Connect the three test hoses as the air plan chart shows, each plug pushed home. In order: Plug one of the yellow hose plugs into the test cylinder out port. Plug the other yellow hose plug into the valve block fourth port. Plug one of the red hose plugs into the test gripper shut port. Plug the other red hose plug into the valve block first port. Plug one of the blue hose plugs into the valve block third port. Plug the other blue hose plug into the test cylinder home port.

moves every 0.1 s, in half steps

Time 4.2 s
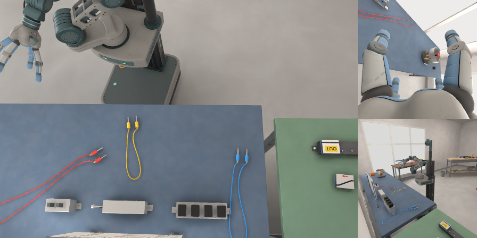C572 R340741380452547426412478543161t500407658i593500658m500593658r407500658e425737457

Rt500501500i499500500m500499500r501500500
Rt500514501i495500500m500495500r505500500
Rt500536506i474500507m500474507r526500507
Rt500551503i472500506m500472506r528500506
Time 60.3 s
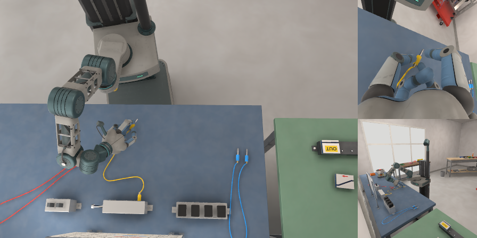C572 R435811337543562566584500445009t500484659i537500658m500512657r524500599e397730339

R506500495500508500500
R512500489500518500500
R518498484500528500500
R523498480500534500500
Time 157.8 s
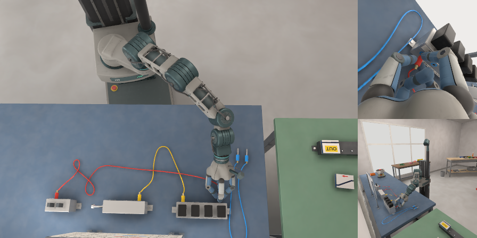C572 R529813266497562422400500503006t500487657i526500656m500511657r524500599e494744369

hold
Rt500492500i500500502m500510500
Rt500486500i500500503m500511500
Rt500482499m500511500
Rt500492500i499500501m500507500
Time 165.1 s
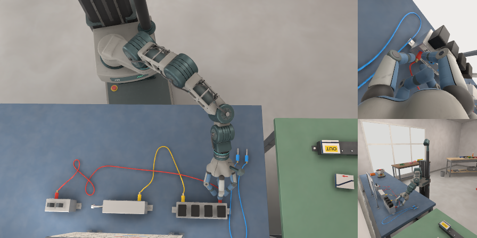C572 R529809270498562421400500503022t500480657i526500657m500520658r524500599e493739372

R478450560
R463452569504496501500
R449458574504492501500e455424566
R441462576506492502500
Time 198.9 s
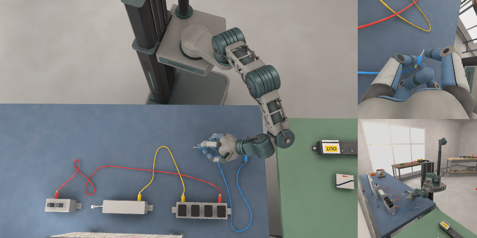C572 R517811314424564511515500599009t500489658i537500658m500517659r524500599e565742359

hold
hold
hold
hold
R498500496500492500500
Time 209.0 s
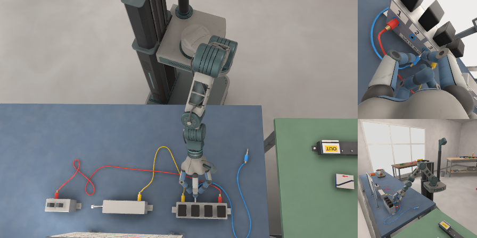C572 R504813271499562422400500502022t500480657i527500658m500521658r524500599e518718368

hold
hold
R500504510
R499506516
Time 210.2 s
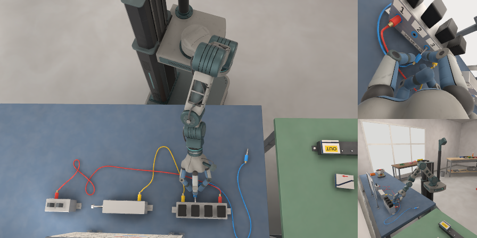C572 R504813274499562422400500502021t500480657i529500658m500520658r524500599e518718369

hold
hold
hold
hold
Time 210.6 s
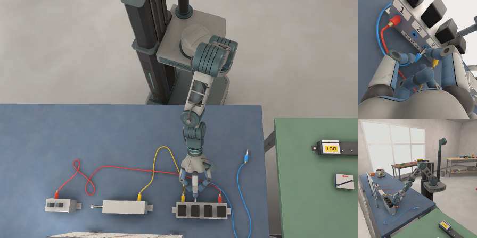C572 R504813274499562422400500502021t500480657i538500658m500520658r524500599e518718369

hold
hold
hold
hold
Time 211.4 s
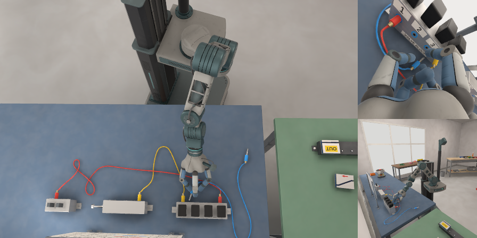C572 R504813274499562422400500502021t500480657i539500658m500520658r524500599e518718369

hold
R505514503
R509526504
R509528501
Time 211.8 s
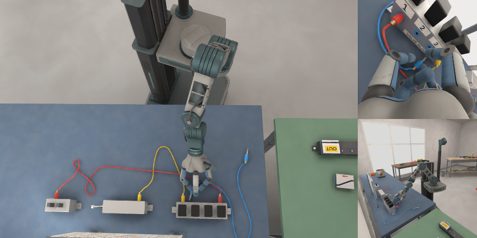C572 R505816274499562422400501502021t500480657i539500658m500520658r524500599e517719367

R504522498
R502516497
hold
hold
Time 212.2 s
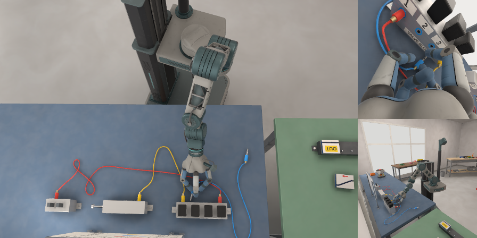C572 R505818274498561421400500503020t500480657i539500658m500518657r524500599e517720366

hold
Rt500503501m500499501
hold
Rt500503501
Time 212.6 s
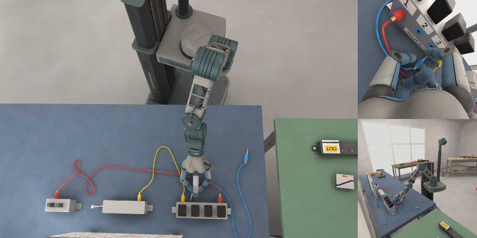C572 R505818274498561421400499503016t500482658i539500658m500517657r524500599e517720366

Rt500503501
R507512500t500503500m500501500
Rt500504500
Rt500505499
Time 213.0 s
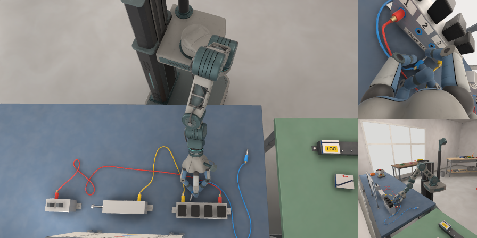C572 R505818274498561421400499503013t500486659i539500658m500518656r524500599e517720366

Rt500505499
hold
hold
R504506501
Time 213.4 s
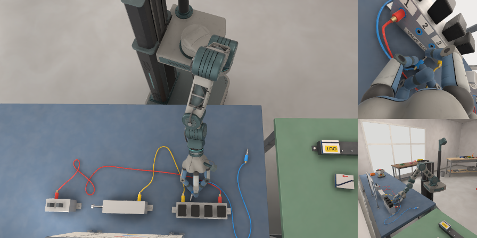C572 R505818274498561421400499503009t500491658i539500658m500518656r524500599e517720366

R504500501
R503496502
R501492503
R497490501500500500500
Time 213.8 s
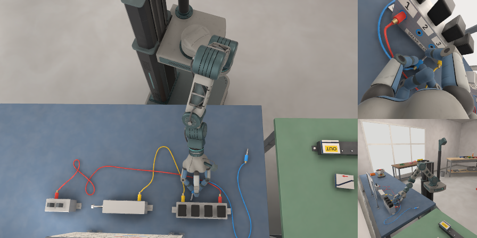C572 R505817274499562422400500502009t500491658i539500658m500519657r524500599e518720367

R496486499
R497486501
R498488499
R497488498
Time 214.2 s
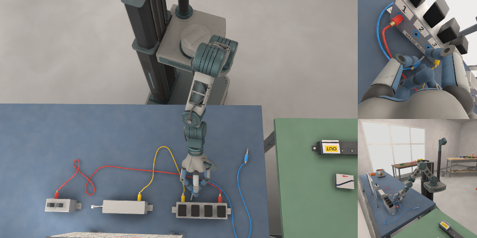C572 R505814274498562422400500502009t500491658i539500658m500518657r524500599e518718368

R497488498
R498490496
R499492494
R499496494
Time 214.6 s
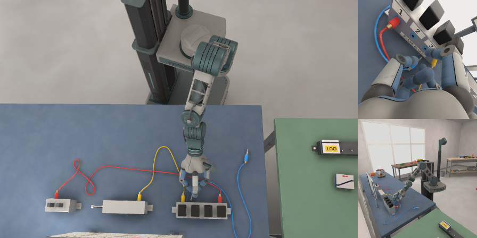C572 R504812273498562422400500502009t500491658i539500658m500518657r524500599e518718369

hold
hold
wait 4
Ri488500500m500491501
hold
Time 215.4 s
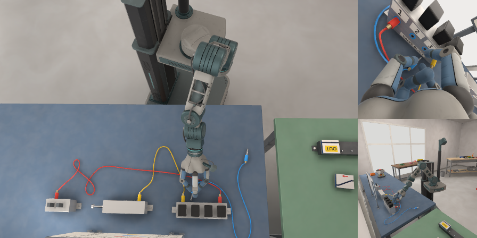C572 R504812273498562422400500502005t500491658i533500658m500515658r524500599e518718369

hold
hold
hold
Ri499500500
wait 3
R502502501
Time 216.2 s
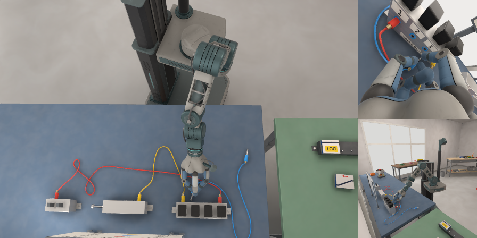C572 R504812273498562422400500502000t500491658i526500658m500510658r524500599e518718369

R502504501
hold
hold
R499500494
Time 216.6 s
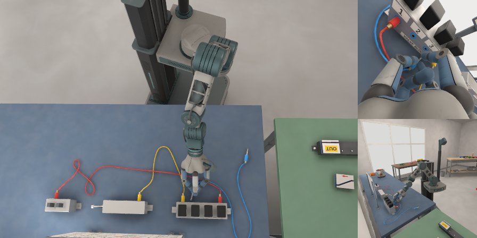C572 R504813273498562422400500502000t500491658i526500658m500510658r524500599e518718369

R499500487
R500500483
R500500486
R498500492
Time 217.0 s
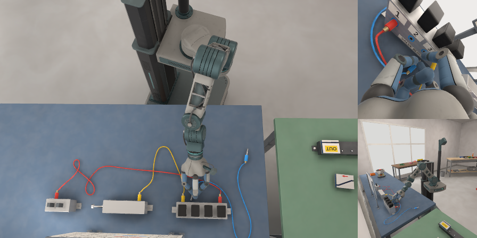C572 R504813270498562422400500502000t500491658i526500658m500510658r524500599e518719367

hold
R500500500
hold
Rt500489500m500510500
hold
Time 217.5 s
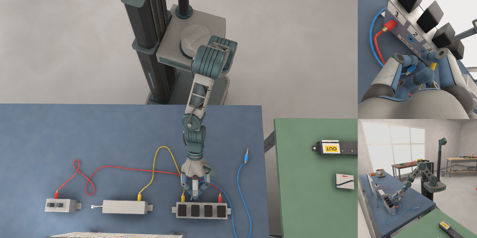C572 R504813270498562422400500502005t500488658i526500658m500511658r524500599e518719367

Rt500492500
Rm500504500
hold
hold
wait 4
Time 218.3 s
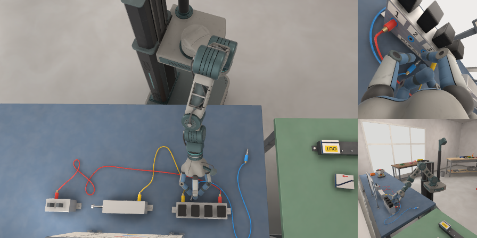C572 R504813270498562422400500502021t500480658i526500658m500520658r524500599e518719367

R502498511503506499500
R506496523506514499500
R510494536506520499500
R510494543507524500500
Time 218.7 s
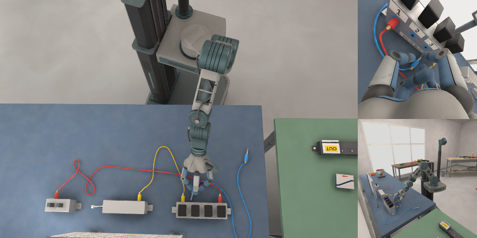C572 R505812275491565424401501513021t500480658i526500658m500520658r524500599e523717370

R508494544508526498500
R510494543508524498500
R507496536507520500500
R504496527507516500500
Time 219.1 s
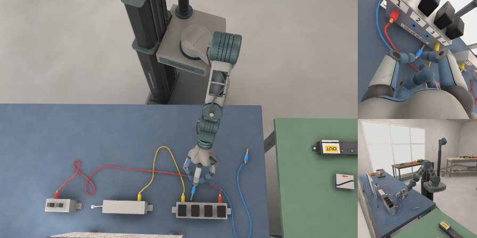C572 R506811283481568430404501527021t500480658i526500658m500520658r524500599e531714377

R503498514
hold
hold
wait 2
R494508481493500503500
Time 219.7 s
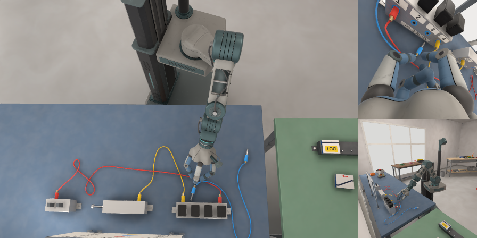C572 R507811285478570432405500531021t500480658i526500658m500520658r524500599e532713378

R487518462488500504500
R485526454488500504500
R488524461488500504500
R492522476
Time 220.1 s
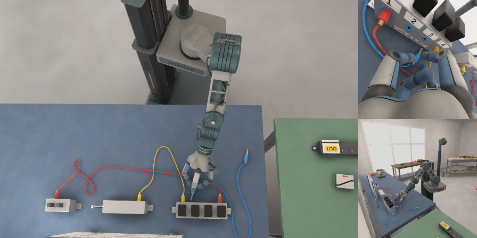C572 R504815276476563426405500531021t500480658i526500658m500520658r524500599e530719370

R496520488496500502500
R498520496
R499518497
R500512500
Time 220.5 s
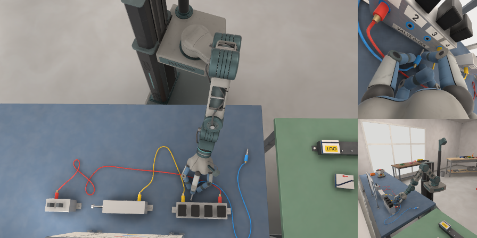C572 R503819275476562425405500531021t500480658i526500658m500520658r524500599e530722366

hold
Rt500499500
Rt500498500m500501500
hold
Rm500502500
Rt500498501
hold
Rt500507501i505500499m500495500
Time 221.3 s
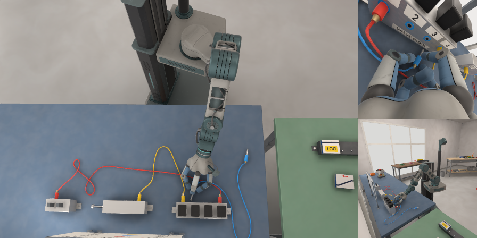C572 R503819274476561425405500531022t500480657i526500658m500520657r524500599e530722366

hold
R499506502i506500500
Ri507500501m500498500
hold
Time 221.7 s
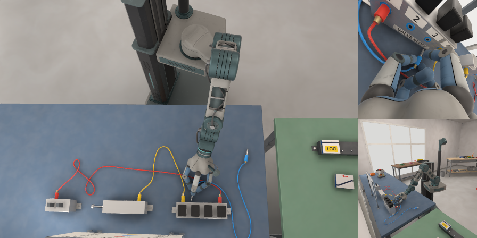C572 R504819274476561424405500530011t500486658i533500657m500516657r524500599e530722366

Ri504500500m500498500
Rm500497500
Rm500497500
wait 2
Rt500501500
R497504501
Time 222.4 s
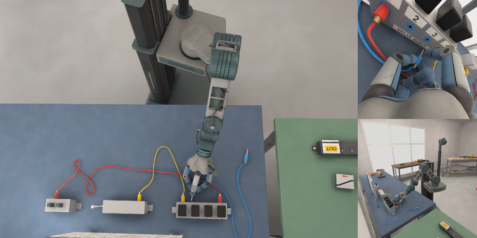C572 R504819274476561424405500530010t500485659i537500657m500514658r524500599e530722366

hold
R497502501
hold
R499500502
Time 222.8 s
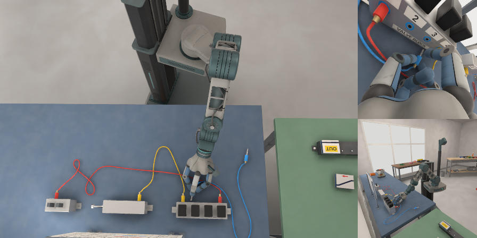C572 R503819274476561425405500531011t500485659i537500657m500514658r524500599e530722366

hold
R500498500
R500496500
R500492500
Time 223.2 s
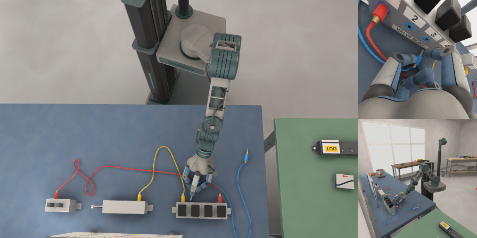C572 R503818274476562425405500531010t500485659i537500657m500514658r524500599e530722366

R500486500
R500478500m500498499
R500466500
R500460500
